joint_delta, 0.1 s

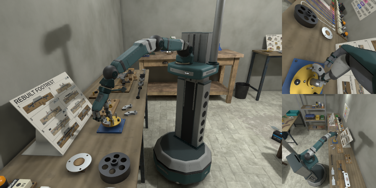R joints -5 71 42 36 -13, 817 79 77, -9 -15 -98, 95 28 -13, 32, tips 13 7 126, 21 54 125, 7 53 124. Torso joints 699. Base. Camera 1105 767 508, -57 -72 -39, -77 63 -4

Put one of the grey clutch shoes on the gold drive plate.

R500453512539499516t496484497i500500500m500500500
